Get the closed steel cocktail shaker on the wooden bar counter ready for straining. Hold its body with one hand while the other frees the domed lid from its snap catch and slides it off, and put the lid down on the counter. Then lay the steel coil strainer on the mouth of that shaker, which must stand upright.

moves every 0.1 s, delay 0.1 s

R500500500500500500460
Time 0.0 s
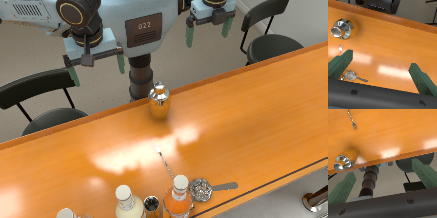C555 R458628369500600500407500464110e390588394 L535628407500600500593500538110e585588460

R504502503500498499500 L498504499500498502500
R510506506499496498500 L496510497501494506500
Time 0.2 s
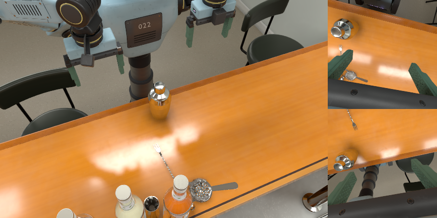C555 R459628369500600500407500463100e390588394 L535628407500600500592500538110e585588460

R520512512497492497500 L493521494503488512500
R530518520496486496500 L489533490504482519500
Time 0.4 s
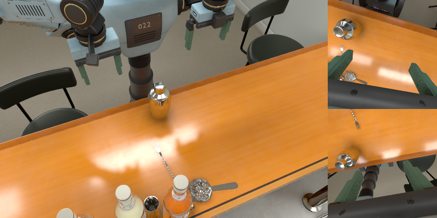C555 R461629371502600499409501459071e390588393 L533631406494600501590505544110e586589460

R539523526495482495500e516496496 L486541488506478524500e522529497
R544526529494481494500e521495496 L484545486509475528500e523534498
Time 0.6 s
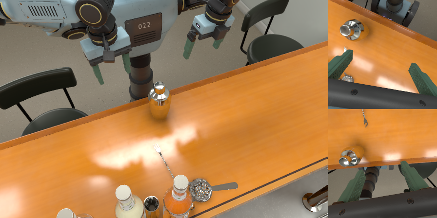C555 R469634375506600495414503448070e393588392 L531639404478597503580517557110e590594459

R545527530493480493500e526496494 L483547485512474529500e522540496
R545527530493480494500e530496494 L484547485515475529500e520544494
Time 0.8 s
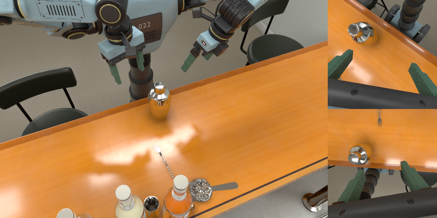C555 R479640382511599491423503436070e397587391 L527650401457590504563527573110e594601458

R540524526493483495500e530496496 L484546484518477529500e516547492
R531519521495487496500e526497498 L485546484520479529500e512551489
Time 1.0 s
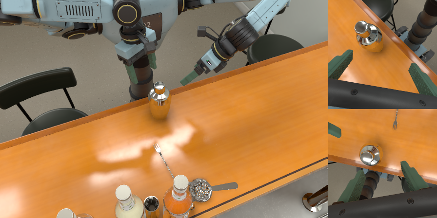C555 R486644387515598489431502427070e404586390 L524657398442581505547528584110e599611457

R520511513497491497500 L486543485521482527500
R509505506498495498500 L487539486520485525500
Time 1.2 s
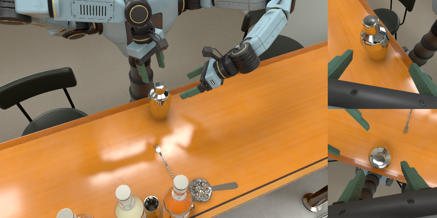C555 R495649392519597486440500420070e410585389 L520670394422562506523519595110e601622454

R503502502 L489530489516489520500
L493520493511493513500
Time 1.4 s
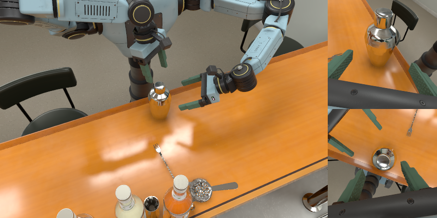C555 R496650393521597485443500418070e412585389 L517678392411546506510507599110e602633452

L497511496506496507500
hold
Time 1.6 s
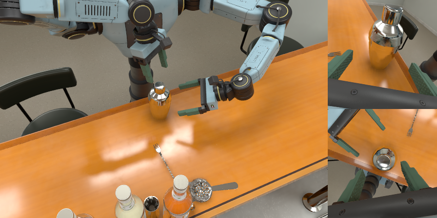C555 R497650393521597485443500418070e413585389 L516682390408538505506501600110e602640450

hold
L499500500
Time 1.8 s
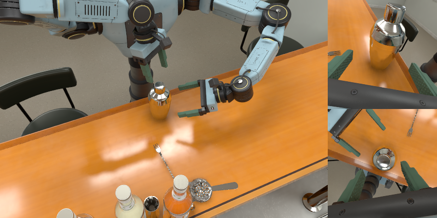C555 R496650393521597485443500418070e413585389 L516682390407537505505500600110e602642450

L495502501
L490505501
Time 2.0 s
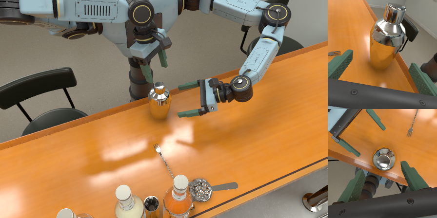C555 R496650393521597485443500418070e413585389 L516682390407537505505500600110e602642450

L483508502
R500502499 L476511503e492503487
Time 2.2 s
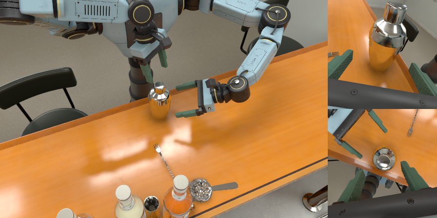C555 R496650393521597485443500418070e413585389 L513684390407537505505500600110e601642449

R501509499 L471511503
R501516498 L470510502500500500500
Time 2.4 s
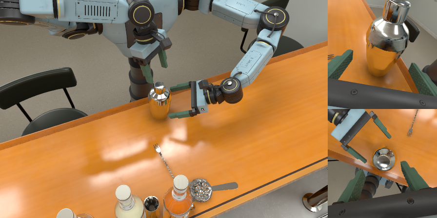C555 R497651393521597485443500418070e413585389 L507686391407538505505500600110e600643447

R503522497 L474508502
R504526496 L480504501500500500460
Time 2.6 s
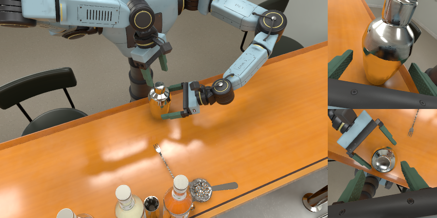C555 R497654392521597485443500418070e414586388 L501688392407537505505500600110e597644444

R504526496e509505494 L488502500500500500460
R503522497 L495501500500500500460
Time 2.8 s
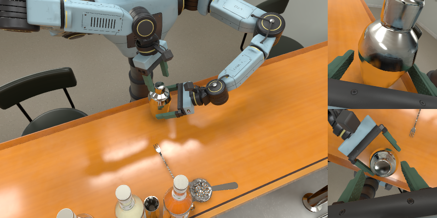C555 R498661391521597485443500418070e416588386 L496689392407537505506500600099e596645441

R503515499 L498501501500500500460
R502509499 L499500501500500500460
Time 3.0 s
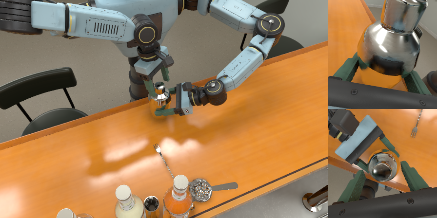C555 R498665391521597485443500418070e418588385 L496689392407537505506500600077e595645441

L500500501500500500490
L500500500500500500490
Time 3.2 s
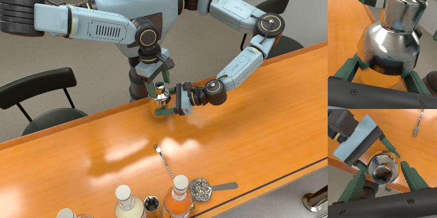C555 R499667391521597485443500418070e419589384 L495689392407537505506500600076e595645441

L500500500500500500490
R500500500500500500460
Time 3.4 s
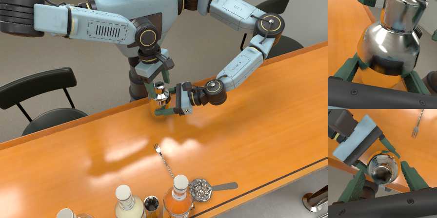C555 R499667390521597485443500418070e419589384 L495689392407537505506500600076e595645441

R500500500500500500460
R500500500500500500460
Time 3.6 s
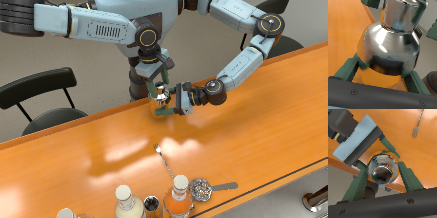C555 R499667390521597485443500418060e419589384 L495689392407537505505500600076e595645441

R500500500500500500460
R500500500500500500490
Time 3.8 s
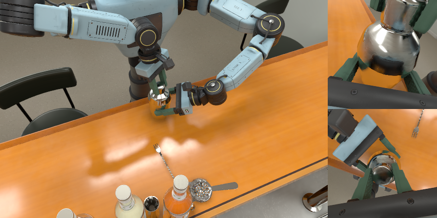C555 R499667390521597485443500418036e419589384 L495689392407537505505500600076e595645441

R500500500500500500490
R500500500500500500490
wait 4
R500499500
R500497500
R500492500
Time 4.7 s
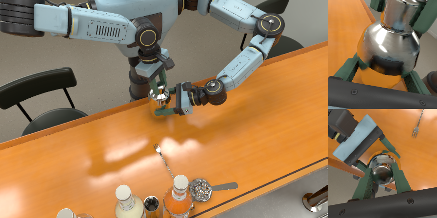C555 R499667390521597485443500418035e419589384 L495689392407537505505500600076e595645441

R500487500
R500485500
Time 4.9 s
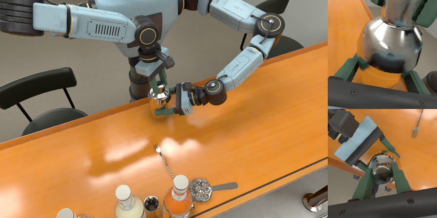C555 R499666390521597485443500418035e418589384 L495689392407538505506500600076e595645441

R500485500
R500487500
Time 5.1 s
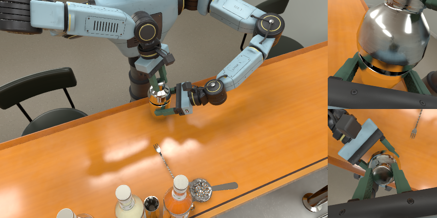C555 R499662390521597485443500418035e417588385 L495689392407537505506500600076e595645441

R499490500
hold
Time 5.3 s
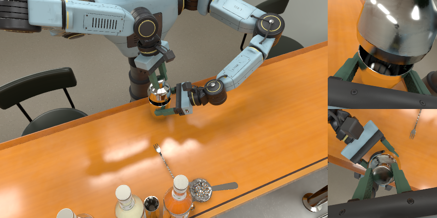C555 R499659390521597485443500418035e417588385 L495689392407537505506500600076e595645441

hold
R501500500
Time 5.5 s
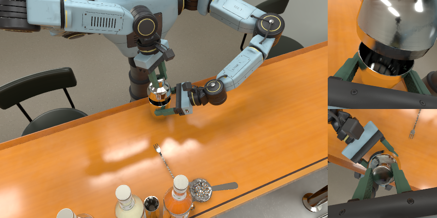C555 R499658390521597485443500418035e416588386 L495689392407537505506500600076e595645441

Re500497503
hold
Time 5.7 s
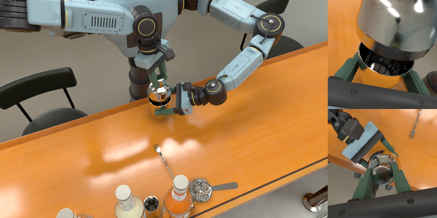C555 R499658390521597485443500418035e416588385 L495689392407537505506500600076e595645441

hold
R495500493
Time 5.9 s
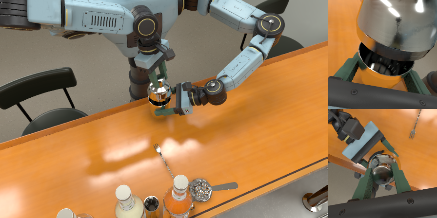C555 R499658391521597485443500418035e416587386 L495689392407537505505500600076e595645441

R489500485
R480500474
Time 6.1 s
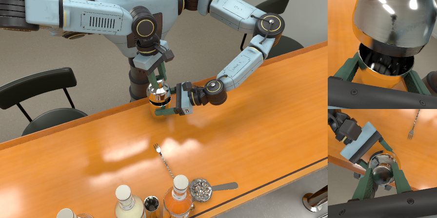C555 R497658388521597485443500418035e415587386 L496689392407537505505500600076e595645441

R473502464
R471510460e467518493
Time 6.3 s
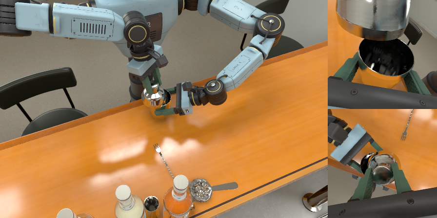C555 R494658384521597485443500418035e410590384 L496689392407537505505500600076e595645441

R471521460e471520493
R474533464e477523492
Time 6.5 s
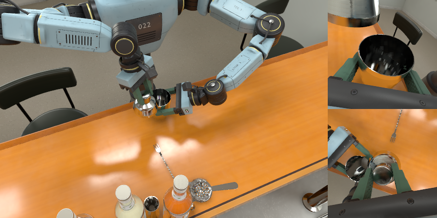C555 R486661373521597486443501418035e402594383 L495689392407537505505500600076e595645441

R477543468e482526490
R481547473e488525490
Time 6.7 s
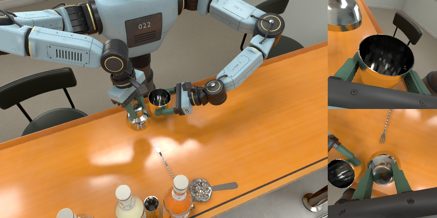C555 R480670366521597486443500418035e397599381 L495689392407537505505500600076e595645441

R485546478e492523491
R490540486e495523491
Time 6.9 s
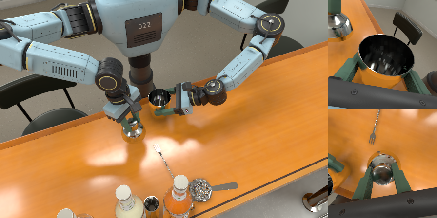C555 R476680360521597486443500418035e394605379 L495689392407537505505500600076e595645441

R494531493e496524491
R498520497e498517494
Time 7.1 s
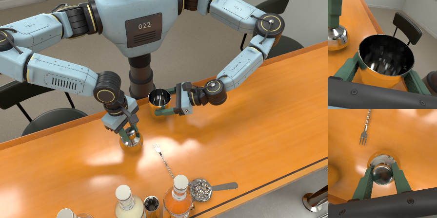C555 R474689358521597486443500418035e393611377 L495689392407537505505500600076e595645441

R500510499
R500503500
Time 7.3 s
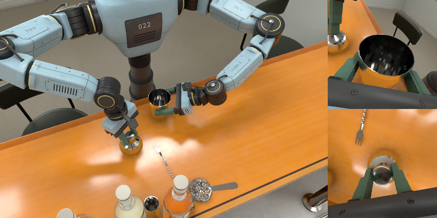C555 R473693357521597486443500418035e392615375 L495689392407537505506500600076e595645441

R500502500
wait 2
R500502500500500500526 L500500500500500500534
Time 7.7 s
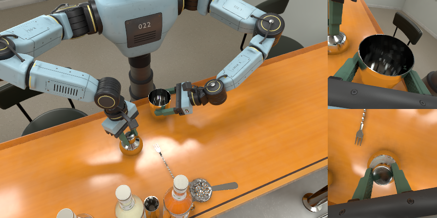C555 R473693357521597485443500418035e392615375 L495689392407537505505500600076e595645441

hold
hold
